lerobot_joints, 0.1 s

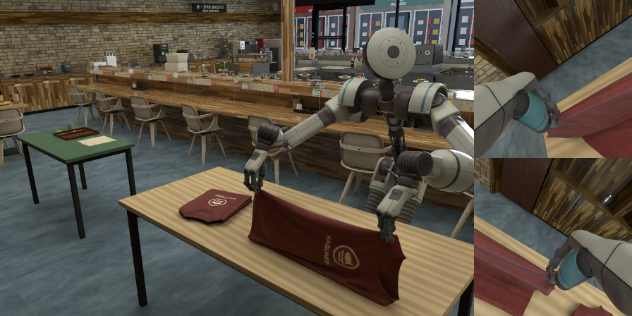R joints 78 33 -38 95 37 -90 34, 846 -208 254, -5 0 -100, 100 -1 -5, 0, tips 23 50 153, 31 67 155, 4 58 153. L joints 80 49 -41 87 52 -76 23, 858 392 252, -5 0 -100, -100 1 5, 0, tips 22 -45 154, 31 -63 155, 6 -65 154. Torso joints 450. Base. Camera 2020 899 909, -66 -69 -30, -71 70 -4
{"right_j1.pos": 77.6, "right_j2.pos": 33.4, "right_j3.pos": -37.6, "right_j4.pos": 95.2, "right_j5.pos": 36.7, "right_j6.pos": -89.5, "right_j7.pos": 34.2, "right_grip.pos": 0, "right_thumb_x.pos": 22.5, "right_thumb_y.pos": 49.7, "right_thumb_z.pos": 153.2, "right_index_x.pos": 31.1, "right_index_y.pos": 67.0, "right_index_z.pos": 155.4, "right_middle_x.pos": 3.9, "right_middle_y.pos": 58.4, "right_middle_z.pos": 152.9, "left_j1.pos": 80.1, "left_j2.pos": 49.1, "left_j3.pos": -40.6, "left_j4.pos": 87.2, "left_j5.pos": 52.0, "left_j6.pos": -76.3, "left_j7.pos": 22.8, "left_grip.pos": 0, "left_thumb_x.pos": 22.0, "left_thumb_y.pos": -44.5, "left_thumb_z.pos": 154.4, "left_index_x.pos": 30.5, "left_index_y.pos": -63.3, "left_index_z.pos": 155.2, "left_middle_x.pos": 6.1, "left_middle_y.pos": -64.6, "left_middle_z.pos": 154.2, "t1.pos": 450.2, "forward.pos": 0.0, "left.pos": 0.0, "turn_left.pos": 0.0}

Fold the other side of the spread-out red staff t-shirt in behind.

{"right_j1.pos": 75.3, "right_j2.pos": 34.3, "right_j3.pos": -37.3, "right_j4.pos": 97.4, "right_j5.pos": 35.8, "right_j6.pos": -88.2, "right_j7.pos": 35.2, "right_grip.pos": 0, "right_thumb_x.pos": 26.6, "right_thumb_y.pos": 85.5, "right_thumb_z.pos": 135.9, "right_index_x.pos": 28.7, "right_index_y.pos": 40.5, "right_index_z.pos": 142.3, "right_middle_x.pos": 6.6, "right_middle_y.pos": 49.4, "right_middle_z.pos": 147.6, "left_j1.pos": 78.0, "left_j2.pos": 51.0, "left_j3.pos": -40.9, "left_j4.pos": 89.8, "left_j5.pos": 51.9, "left_j6.pos": -73.9, "left_j7.pos": 24.4, "left_grip.pos": 0, "left_thumb_x.pos": 26.4, "left_thumb_y.pos": -86.1, "left_thumb_z.pos": 135.4, "left_index_x.pos": 27.7, "left_index_y.pos": -35.8, "left_index_z.pos": 142.3, "left_middle_x.pos": 6.8, "left_middle_y.pos": -53.6, "left_middle_z.pos": 148.4, "t1.pos": 450.7, "forward.pos": 0.1, "left.pos": 0.0, "turn_left.pos": 0.0}
